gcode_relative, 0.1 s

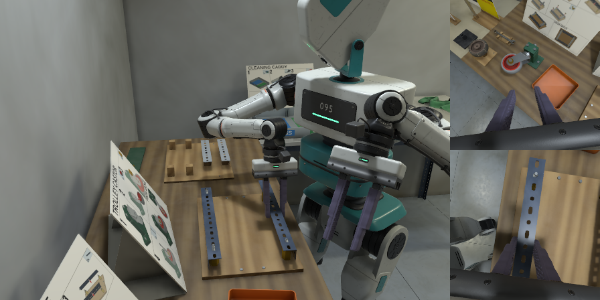R 324 -13 61, 10 18 -98, 87 -50 0, 35. L 504 364 270, 48 13 -87, 26 -97 0, 43. Base. Camera 1032 738 728, -52 -75 -41, -82 58 -2

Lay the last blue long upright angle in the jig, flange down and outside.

T1 G91 G1 X-0.7 Y0.4 Z-4.1 A0.0 B0.0 C0.0 S24.7
